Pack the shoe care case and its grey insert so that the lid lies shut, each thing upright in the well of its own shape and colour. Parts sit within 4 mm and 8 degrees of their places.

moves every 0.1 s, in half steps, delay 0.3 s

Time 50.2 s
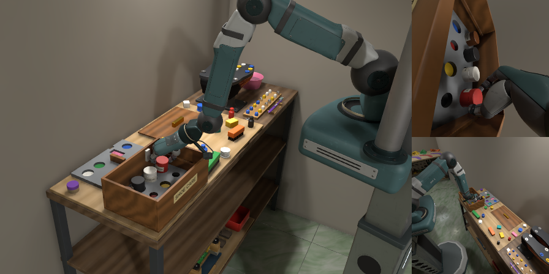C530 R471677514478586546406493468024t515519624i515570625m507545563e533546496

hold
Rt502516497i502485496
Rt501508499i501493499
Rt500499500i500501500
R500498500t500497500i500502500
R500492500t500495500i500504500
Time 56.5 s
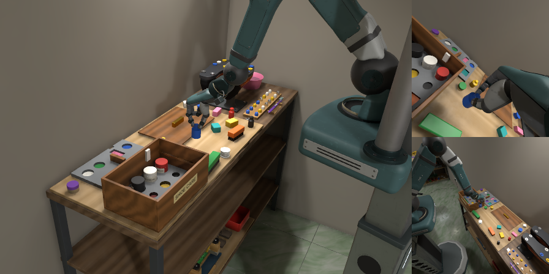C530 R497651532497600502411497545003t515534624i516559625m507544566e557518505

R432498381499472502500
R432510381499474502500
R434520382499474502500
R437532385500476500500
R440548390500478500500
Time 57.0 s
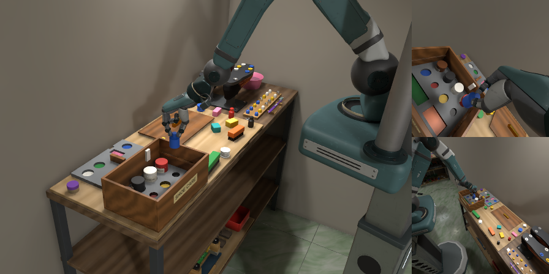C530 R482645506498600501403498523003t515534624i516559625m507544563e553517491

R447568405499482502500
R456582422499486502500
R471584448499490502500
R486578469
R494560485499498502500
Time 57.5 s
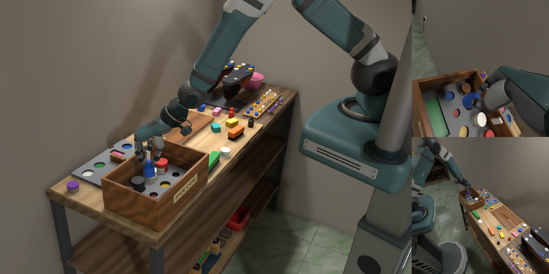C530 R464655476498600501400498500003t515534624i516559625m507545562e541528479

R499542494t503515495
R501522498
hold
hold
hold
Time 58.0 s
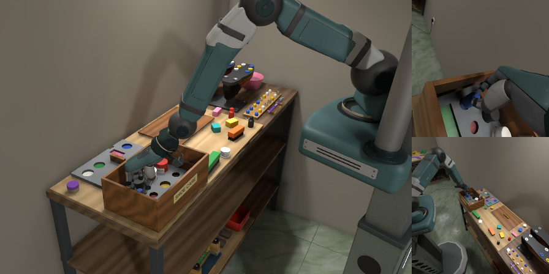C530 R460672468497600500400497495003t515534624i516559625m507545562e532543475

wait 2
R500502503502496501500
R500504503504496501500
hold
R500504500
R500506500
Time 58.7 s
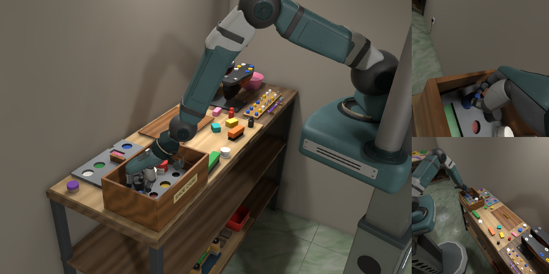C530 R460673468497600501400497494003t516534624i516559625m507545562e532544475

R500508500
R500510500
R501512498
R501510498
hold
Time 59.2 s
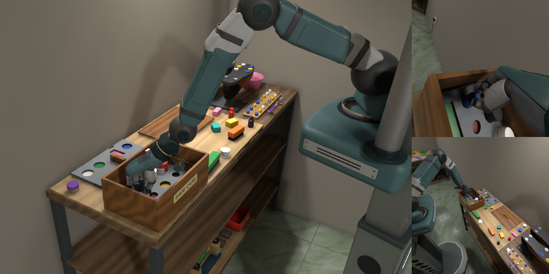C530 R460675468497600502400497493003t516534624i516559625m507545562e531545475

hold
R502498501t503513496i502487495
Rt501506498i500494498
R500496500t500499500i500501500
R500492500t500497500i500503500
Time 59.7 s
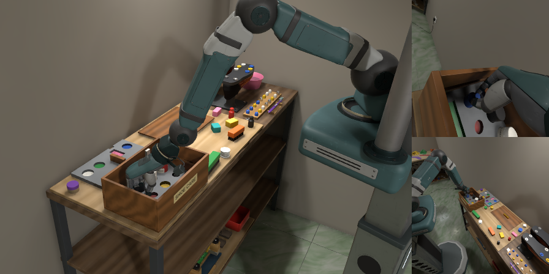C530 R460677468497600501400497493003t516534624i516559625m507545562e531547475

R502476504t499496500i500504500
R504456508t499489500i499512500m500500502
R510440523500504500500i499511500m500499507
R518432539500508500500t499494500i499508500m500500507
R528436559500512500500t500498500m500500506
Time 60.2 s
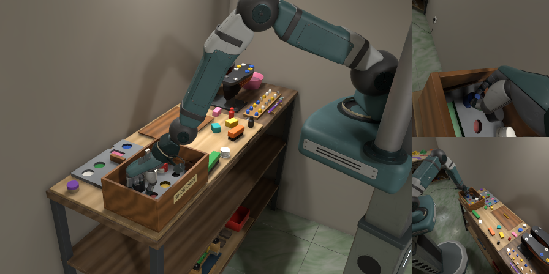C530 R460675468497600502400497493008t516531624i516562626m507545562e531545475

R536448575500516500500m500500506
R543462590500520500500
R547472598498522499500m500500502
R549482605500522497500m499500501
R551488611501524498500
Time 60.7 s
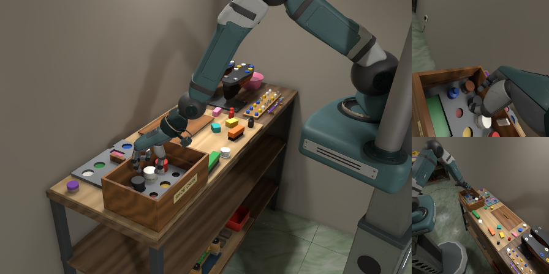C530 R466659480496600502400496502022t515522624i515572626m507544571e540531481

R554494618500526500500
R555498619500528500500m500500501
R555500619500528500500
R557500621500528500500
R557502621501528498500
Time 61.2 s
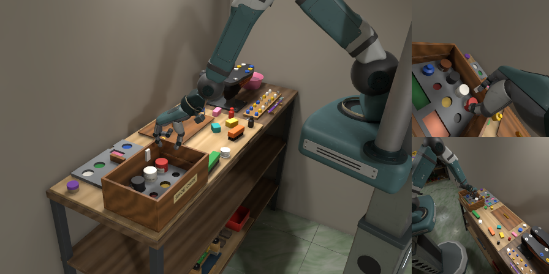C530 R477654504497600502402497520021t515522624i515572626m506544573e547524493

R557502621501528498500
R558500622500528500500
R558500622500530500500
R558500622500528500500
R558500622500528500500
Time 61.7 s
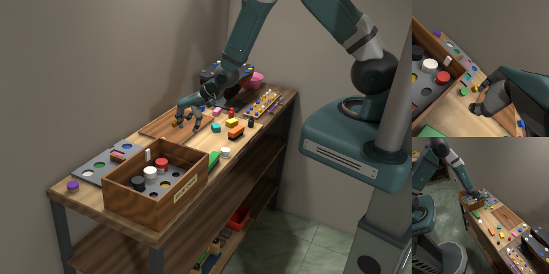C530 R493655536498600502412497546021t515522624i515572626m506544574e554523508

R560500620500526500500
R558500619500526500500
R558500619500524500500
R560500620501524498500
R560500620500524500500
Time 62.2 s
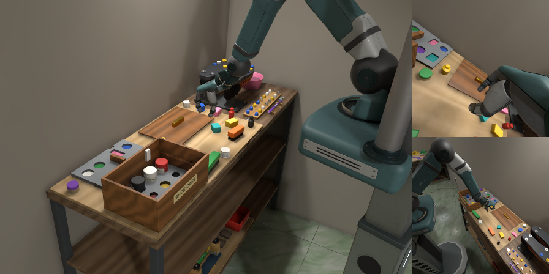C530 R505655564498600502425497566021t515522624i515572626m506544574e561525522

R560502620500522500500
R559508617502522501500
R557518613502520501500
R553534605500518500500
R547546593500514500500
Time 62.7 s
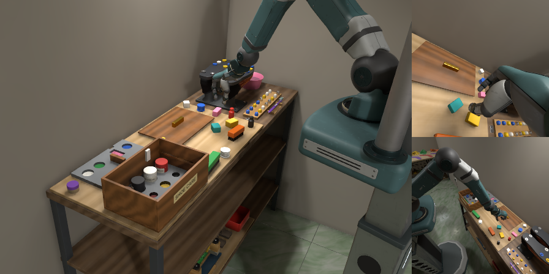C530 R521655597499600501443498582021t515522624i515572626m506544574e569530534

R535556569503510500500
R523558545503506500500
R512550521
R506536509502502501500
R502518501
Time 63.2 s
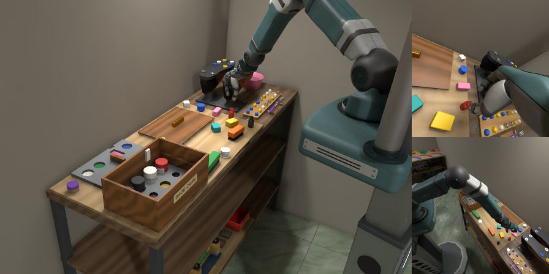C530 R533664622499600502456498590021t515522624i515572626m506544574e574544547

hold
R500500500
hold
hold
hold
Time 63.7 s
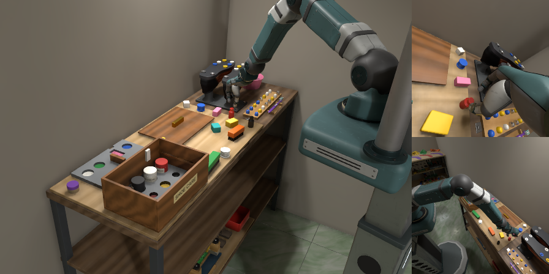C530 R534672625499600502457497590021t515522624i515572626m506544574e574551550

R501514498
R501530498
R501542498
R501542498
R500536500
R500526500500500500500
